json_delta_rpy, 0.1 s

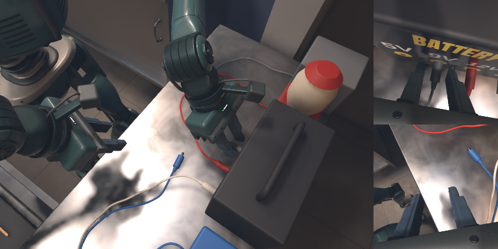R 410 -154 1130, 20 50 -84, 93 -38 0, 38. L 615 -44 1088, 54 -6 -84, -12 -99 -1, 31. Camera 616 -280 1566, -19 43 -88, 89 45 3

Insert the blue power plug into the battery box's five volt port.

{"left": {"position": {"x": -9.0, "y": 3.5, "z": 9.5}, "rotation": {"roll": 0.0, "pitch": -0.1, "yaw": -0.5}}}
